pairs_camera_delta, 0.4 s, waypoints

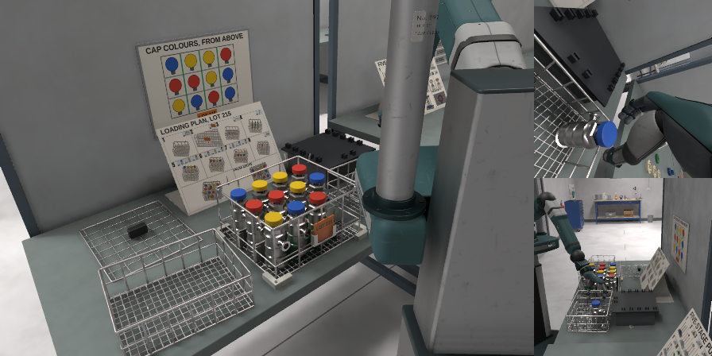R 436 -150 1338, 42 72 56, -40 -40 82, 58, tips 15 10 125, 24 83 126, 6 83 125. Base. Camera 1443, -6 -88 -46

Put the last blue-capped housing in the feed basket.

position x=+1 y=+7 z=+3 rotation rx=+0.0 ry=+0.0 rz=+0.0 grip=-9 thumb thumb_x=+0 thumb_y=+5 thumb_z=+0 index index_x=+0 index_y=-5 index_z=+0 middle middle_x=+0 middle_y=-5 middle_z=+0 | base forward=+0 left=+0 turn_left=+0.0
